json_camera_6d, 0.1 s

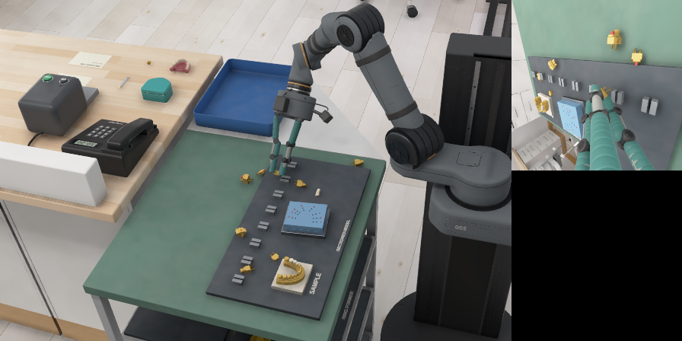R 61 -3 1791, -23 97 8, -38 -16 91, 20. Base. Camera 1255, -9 -74 -66
{"arm": {"position": [0.061, -0.003, 1.791], "rotation": [-0.893, -0.182, -0.411, -0.384, -0.164, 0.909], "gripper": 0.020}, "base": [0.000, 0.000, 0.000]}

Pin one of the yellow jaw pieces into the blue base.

{"arm": {"position": [0.060, 0.004, 1.780], "rotation": [-0.935, -0.309, -0.173, -0.204, 0.071, 0.976], "gripper": 0.014}, "base": [0.000, 0.000, 0.000]}
